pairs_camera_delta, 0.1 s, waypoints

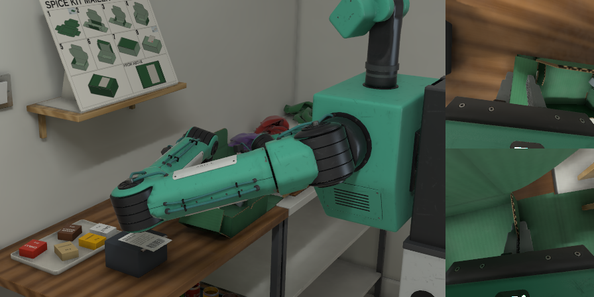R 56 165 2106, -35 79 50, 54 -26 80, 2. L -87 156 1869, -15 82 56, 54 -40 74, 24. Base. Camera 1652, 1 -95 -31

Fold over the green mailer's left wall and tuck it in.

R: position x=+0 y=+10 z=+2 rotation rx=+0.0 ry=-0.5 rz=-1.1 grip=-2 | L: position x=+2 y=+3 z=+5 rotation rx=+4.1 ry=+0.5 rz=-2.4 grip=+29 | base forward=+0 left=+0 turn_left=+0.0
